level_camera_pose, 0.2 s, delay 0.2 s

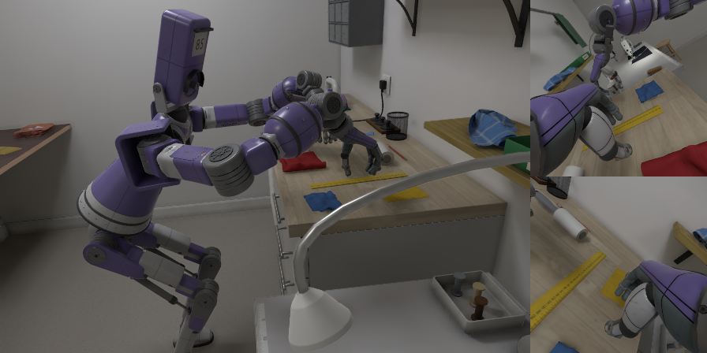R 228 413 937, 0 100 0, 97 0 23, 45, tips 15 17 124, 21 77 125, 4 77 125, -13 77 121. L 161 385 1142, 7 97 -23, -27 24 93, 42, tips 15 -18 124, 21 -75 125, 4 -75 125, -12 -76 121. Base. Camera 1368, -3 40 91, 100 8 0
R557603484500600500597500523045t500500500i500500500m500500500r500500500 L540596536507597477473524593042t500500500i500500500m500500500r500500500 B500500500

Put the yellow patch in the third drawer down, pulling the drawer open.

R576609486500600500597500525045t500499500 L540596536507597477473524593043i500499500
